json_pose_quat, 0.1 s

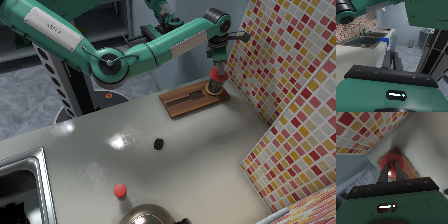R 646 190 140, 27 15 -95, 51 -86 0, 20. L 305 57 178, -43 -90 0, -90 43 -11, 10. Base. Camera 809 -491 755, -28 51 -81, 83 56 7
{"right": {"position": [0.646, 0.190, 0.140], "rotation": [0.040, -0.952, -0.263, -0.151], "gripper": 0.020}, "left": {"position": [0.305, 0.057, 0.178], "rotation": [0.577, 0.342, -0.617, 0.412], "gripper": 0.010}, "base": [0.000, 0.000, 0.000]}

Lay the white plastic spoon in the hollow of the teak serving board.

{"right": {"position": [0.645, 0.189, 0.145], "rotation": [0.039, -0.952, -0.263, -0.149], "gripper": 0.046}, "left": {"position": [0.303, 0.057, 0.163], "rotation": [0.513, 0.329, -0.658, 0.443], "gripper": 0.007}}
